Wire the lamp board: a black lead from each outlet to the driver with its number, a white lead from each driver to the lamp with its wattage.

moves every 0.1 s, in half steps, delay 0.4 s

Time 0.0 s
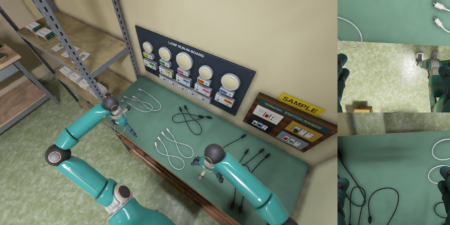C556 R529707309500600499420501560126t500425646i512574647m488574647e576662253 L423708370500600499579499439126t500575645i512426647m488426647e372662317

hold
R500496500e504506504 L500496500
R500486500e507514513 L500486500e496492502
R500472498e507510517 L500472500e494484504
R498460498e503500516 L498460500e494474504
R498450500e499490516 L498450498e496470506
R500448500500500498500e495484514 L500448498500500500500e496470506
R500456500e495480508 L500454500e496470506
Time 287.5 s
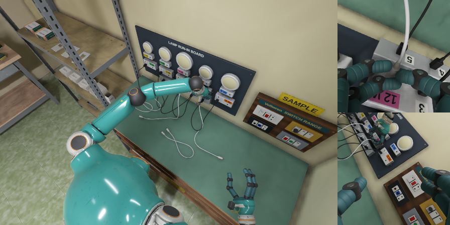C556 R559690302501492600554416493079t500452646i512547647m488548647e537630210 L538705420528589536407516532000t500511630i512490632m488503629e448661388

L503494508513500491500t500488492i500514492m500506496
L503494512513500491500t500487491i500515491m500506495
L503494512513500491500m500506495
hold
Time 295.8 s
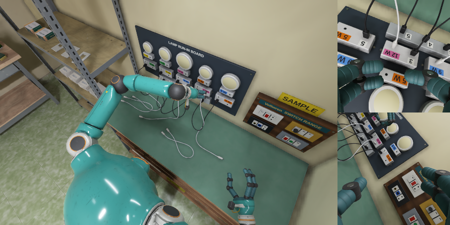C556 R559690302501492600554416493079t500452646i512547647m488548647e537630210 L525679404545572553412524542026t500522630i512479631m488480630e429648399

L482510465498510502500
L487518457498520504500
L497526452498528506500
L507534452497532508500
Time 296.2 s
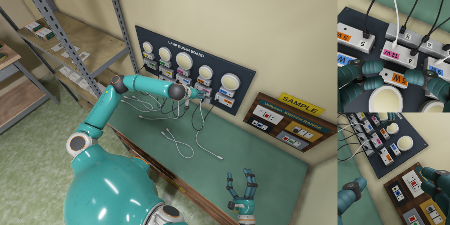C556 R559690302501492600554416493079t500452646i512547647m488548647e537630210 L524679402545572552413523543026t500522630i512479631m488480630e428648400

L517540455499536508500
L523544457500536506500
L527546458498536506500
L529548460500536506500e514522497
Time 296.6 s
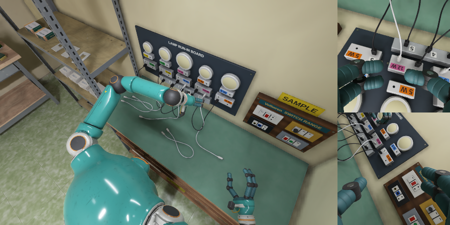C556 R559690302501492600554416493079t500452646i512547647m488548647e537630210 L523685392551575542422521559026t500522630i512479631m488480630e427650401

L533548460500536506500
L535548458500536506500
L535550458500536504500
L537552456500536504500
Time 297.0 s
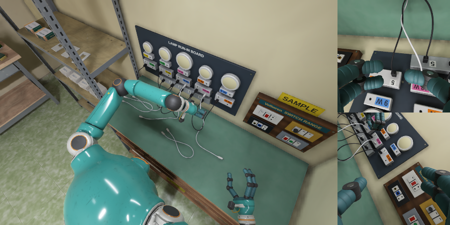C556 R559690302501492600554416493079t500452646i512547647m488548647e537630210 L528695382557578526440518578026t500522630i512479631m488480630e429656401

L537554456500536504500
L537552454500536502500
L537554452498536502500
L537556450498536500500
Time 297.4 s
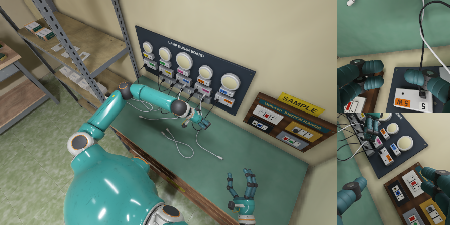C556 R559690302501492600554416493079t500452646i512547647m488548647e537630210 L536706372559580510463516591026t500522630i512479631m488480630e434663399

L536558448500536500500
L534558446498536500500
L532558446498536500500
L528558448498536500500
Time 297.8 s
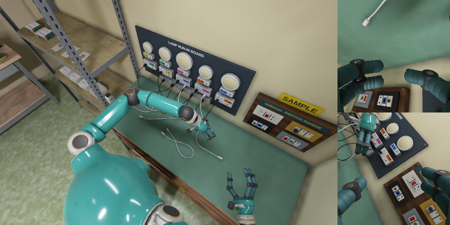C556 R559690302501492600554416493079t500452646i512547647m488548647e537630210 L545718361558581492489517598026t500522630i512479631m488480630e441671394

L523556451496536500500
L516552465496530500500
L510542477498522500500
L503524488498512498500
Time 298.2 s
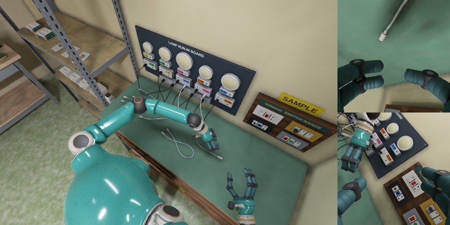C556 R559690302501492600554416493079t500452646i512547647m488548647e537630210 L551731348554581476516518597026t500522630i512479631m488480630e449681387

hold
L500500502
hold
L502502500t500499500i500501500
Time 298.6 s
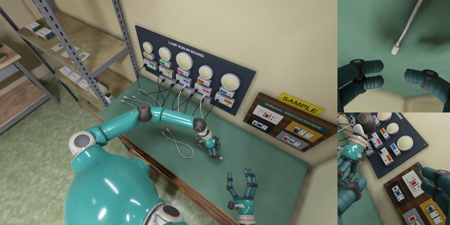C556 R559690302501492600554416493079t500452646i512547647m488548647e537630210 L554740342549580464533521592026t500522630i512479631m488480630e452688381

L511514493502502502500
L519528485502504502500t500496500i500503500m500503500
L521536483500504500500t500496498i500502499m500502499e520510467
L517538489t500497500i500503500m500503500
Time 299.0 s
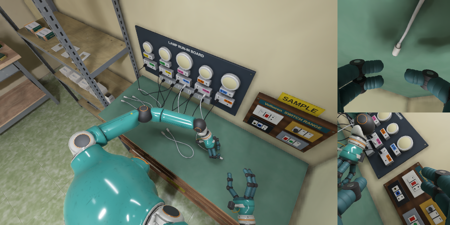C556 R559690302501492600554416493079t500452646i512547647m488548647e537630210 L554740342549579464533521592026t500522630i512479631m488480630e452688381

L510530495t500498498i500502499m500502499
L504526496500502500500t500500501i500501501m500501501
L502520498t500498499i500502499m500502499
L500514500t500502501i500500501m500499501
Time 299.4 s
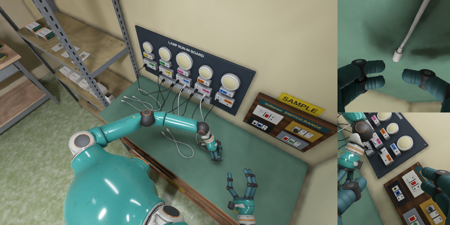C556 R559690302501492600554416493079t500452646i512547647m488548647e537630210 L558747339548580463535521591020t500518629i512482630m488482630e457691374

L500506500t500500501m500500501
Lt500501501m500500501
hold
hold
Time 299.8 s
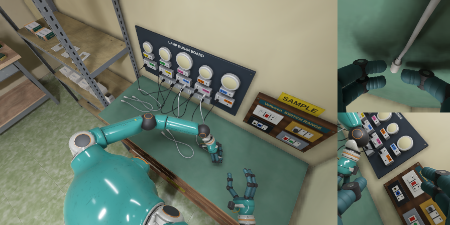C556 R559690302501492600554416493079t500452646i512547647m488548647e537630210 L558751339548580463536521591017t500517629i512483630m488483630e457693371

hold
L502506500
L502512500t500496500i500505500m500505500
Lt500495500
Lt500495500i500505500m500505500
Lt500496500i500505500m500505500
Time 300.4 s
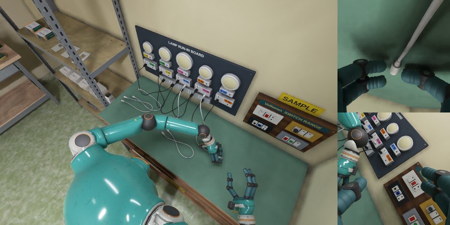C556 R559690302501492600554416493079t500452646i512547647m488548647e537630210 L559752339548580463536521591018t500518630i512483631m488483631e458693371

Lt500497500i500506500m500505500
Lt500497500m500505500
Lt500496500i500506500m500506500
Lt500501499i500503499
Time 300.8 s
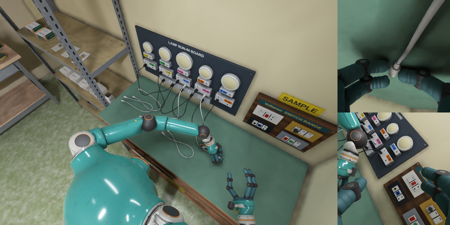C556 R559690302501492600554416493079t500452646i512547647m488548647e537630210 L559753338548580463536521591009t500513630i512486631m488489631e458694370

Lt500497496i500505497m500503497
Lt500492493i500509494m500505495
Lt500488492i500512494m500507494
Li500512494
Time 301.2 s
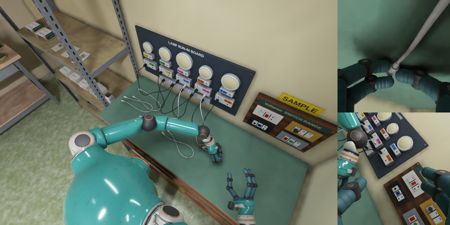C556 R559690302501492600554416493079t500452646i512547647m488548647e537630210 L559753338547580463536521591003t500511630i512488632m488495631e458694370

L500504504t500488493i500514493m500504498
hold
Li500515492m500504498
Li500516492
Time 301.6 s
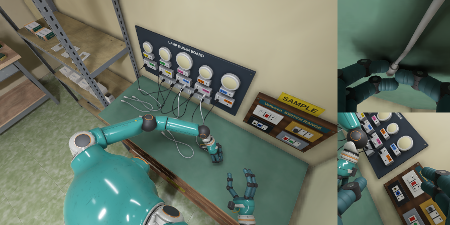C556 R559690302501492600554416493079t500452646i512547647m488548647e537630210 L559753338548580463536521591000t500510628i512487631m488500626e458694370

hold
hold
L498494504
L498482504500498500500
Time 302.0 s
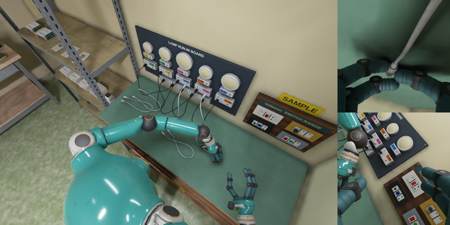C556 R559690302501492600554416493079t500452646i512547647m488548647e537630210 L559753338548580463536521591000t500509629i512486631m488500627e458694370

L498464506496492500500t500490494i500515492m500503498
L493452510492486499500t500493496i500512494m500501500
L487438517488478499500t500495498i500511495m500499501
L480428523484470501500e468466554
L478424529482468501500t500494497i500510495e464462556
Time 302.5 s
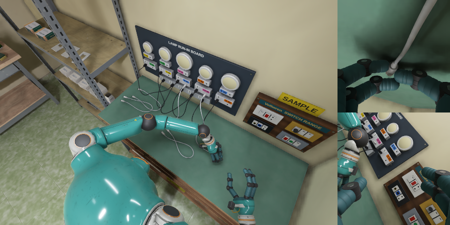C556 R559690302501492600554416493079t500452646i512547647m488548647e537630210 L558750339548580463535521591000t500509629i512487632m488500627e457692373

L476424532482468501500t500494496e460464551
L472428534482468501500e459468547
L471426538482468501500e457466543
L469430542482468501500t500493495i500510495m500501499
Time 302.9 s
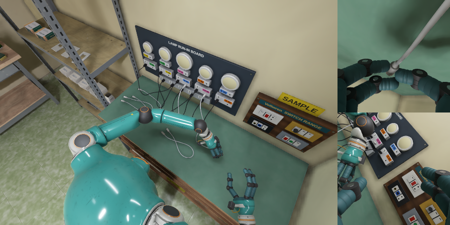C556 R559689302501492600554416493079t500452646i512547647m488548647e537630210 L555735343555576465517530594000t500510631i512488632m488499628e450685384

L467430544482468499500t500491494i500511494m500502499
L463436546482466499500
L463436548482466501500t500491494i500512494m500503499
L460438551484466501500
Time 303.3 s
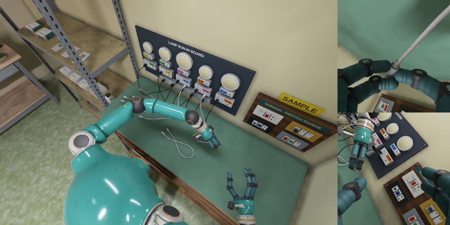C556 R559689302501492600554416493079t500452646i512547647m488548647e537630210 L549719352562572470494543590000t500510630i512488632m488499628e441678394

L458440553484468501500
L456444559484468501500e446466524
L454448563486466501500
L449452569486466503500
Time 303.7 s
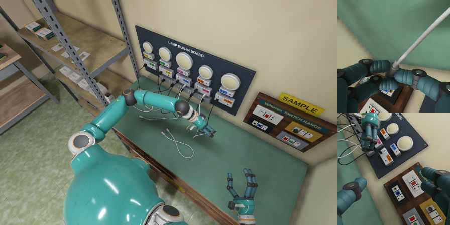C556 R559690302501492600554416493079t500452646i512547647m488548647e537630210 L541704363569569478472554579000t500509630i512488632m488500628e429672402

L445456572486466503500
L443460578488468505500
L442468580488470505500
L442478582490472505500
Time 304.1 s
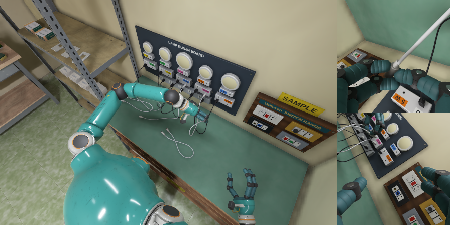C556 R559690302501492600554416493079t500452646i512547647m488548647e538630210 L531692376573568489453562563000t500509630i512489632m488501628e417665407

L442488584489476507500
L444496588489478509500e450486505
L446506589491478509500
L452514589491480509500
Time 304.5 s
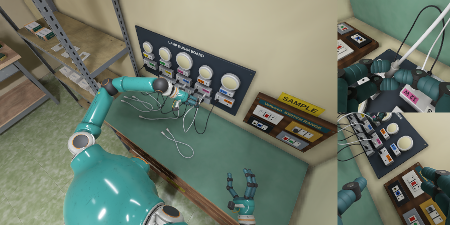C556 R559690302501492600554416493079t500452646i512547647m488548647e538630210 L519684394572569500438565543000t500509630i512489632m488501628e404661410

L460520587491484509500
L477522577491486509500
L492518560493490508500
L500510534498494506500
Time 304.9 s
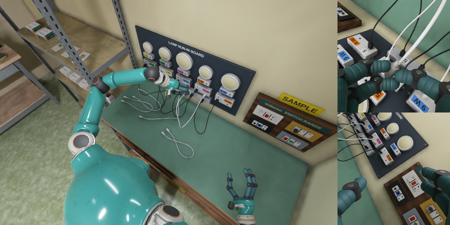C556 R559690302501492600554416493079t500452646i512547647m488548647e537630210 L507684414567574506427563527000t500509630i512489632m488501628e394660411

hold
hold
hold
hold
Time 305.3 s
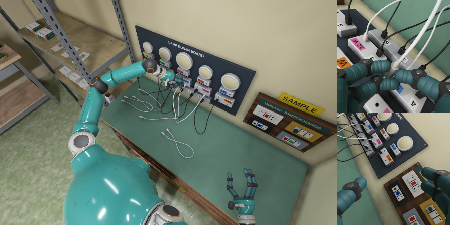C556 R559690302501492600554416493079t500452646i512547647m488548647e537630210 L502689429561579507421560516000t500509630i512489632m488501628e395661411

hold
hold
hold
hold
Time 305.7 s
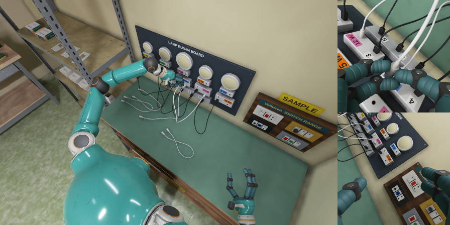C556 R559690302501492600554416493079t500452646i512547647m488548647e537630210 L502689429561579508421559516000t500509630i512489632m488501628e396661411

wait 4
L505492516502500498500
L512482533502498498500
L516482537502498498500
L516486535
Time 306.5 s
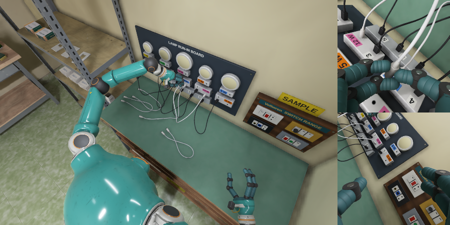C556 R559690302501492600554416493079t500452646i512547647m488548647e537630210 L502689429561579508421559516000t500509630i512489632m488501628e396661411

L512490531502500498500
L510494523
L511498517
L509498511502498500500
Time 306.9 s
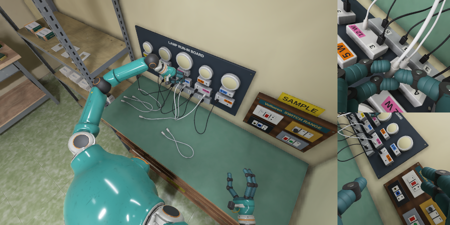C556 R559690302501492600554416493079t500452646i512547647m488548647e537630210 L505686436562578510422560516000t500509630i512489632m488501628e400660410

L506498506t500491495i500512493
hold
hold
hold
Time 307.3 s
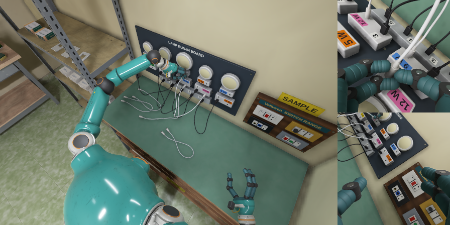C556 R559690302501492600554416493079t500452646i512547647m488548647e537630210 L507684441562578510422560517000t500509630i512489632m488501628e404660410

hold
hold
hold
hold
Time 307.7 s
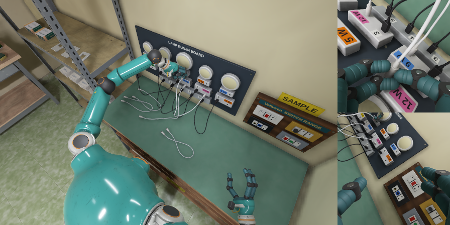C556 R559690302501492600554416493079t500452646i512547647m488548647e537630210 L508684441562578511422560517000t500509630i512489632m488501628e404660410

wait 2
L502502502498502500500
L502502504498502502500
L504500506
L506498506
L506500506
L504500506
L502498506506496494500e486494501
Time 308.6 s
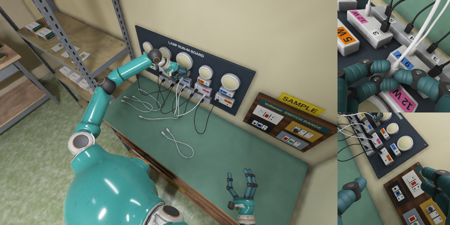C556 R559690302501492600554416493079t500452646i512547647m488548647e537630210 L508684442562578510422560517000t500509630i512489632m488501628e406660409

L501498508515492491500t500490494i500513492m500503498
L499496510517488491500t500489493i500514491m500504497
L501496512517488489500t500488491i500515490m500505496
L501496512517488489500t500488492
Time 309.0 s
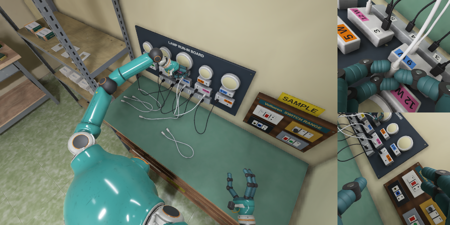C556 R559689302501492600554416493079t500452646i512547647m488548647e537630210 L509684443563577512422560517000t500509630i512489632m488501628e406660409

L501496512517490489500
L501496512511494493500
L501496510504496496500
hold
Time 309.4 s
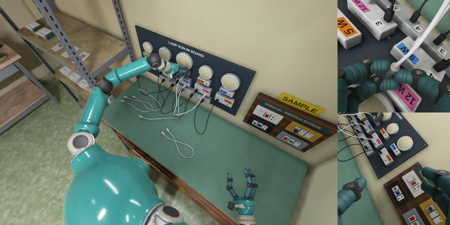C556 R559690301501492600554416493079t500452646i512547647m488548647e537630210 L509684444566570526425564519000t500509630i512488632m488501628e400660410

hold
L503496512
L503498514
L505498516
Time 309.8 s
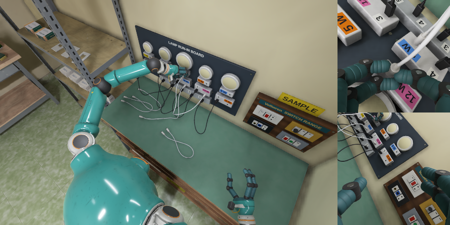C556 R559689301501492600554416493079t500452646i512547647m488548647e537630210 L509684444567567531426565520000t500509630i512488632m488501628e399660410

L505498518
hold
Lt500487491i500514492m500504497
hold
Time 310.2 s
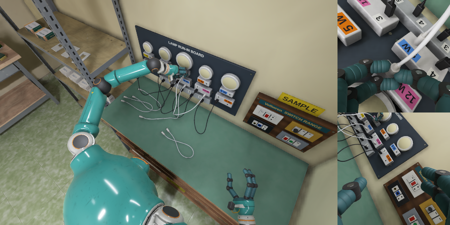C556 R559689301501492600554416493079t500452646i512547647m488548647e537630210 L510684445567567531426565520000t500509630i512488632m488501628e399661410

hold
hold
L503498514
L501498508t500494496i500507497m500502499
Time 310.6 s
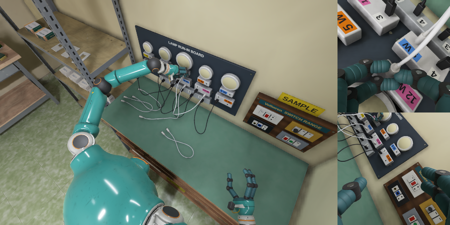C556 R559689301501492600554416493079t500452646i512547647m488548647e537630210 L510684445568567531427565520000t500509630i512488632m488501627e399661410

L502500502t500501500i500501500m500499500
L500500498502502498500t500502500i500499500m500498500
L500500496506506496500t500503500i500497500m500497500
L498500494508508495500t500504500i500496500m500496500
L499500492508508495500t500509501i500492499m500486501
Lt500508500i500495499m500486502
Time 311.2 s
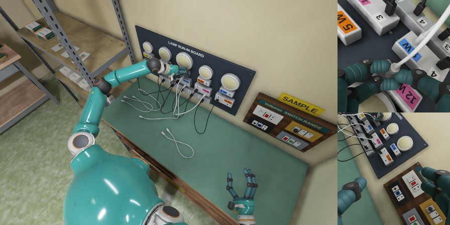C556 R559690302501492600554416493079t500452646i512547647m488548647e537630210 L510684445568566532427565520000t500510630i512488632m488501628e398661410

L500500498t500504499i500499499m500489502
Lt500500499m500494502
hold
Lm500498501
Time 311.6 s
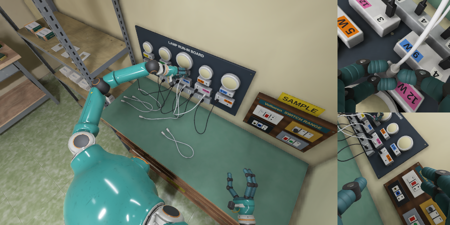C556 R559690302501492600554416493079t500452646i512547647m488548647e537630210 L510684443572562531430566528013t500517630i512482631m488492628e396662411

hold
L498500500t500495500i500505499m500504500
Lm500505500
Lt500495500i500505500m500505500
Lt500497500i500505500m500505500
Lt500497500i500505500m500505500
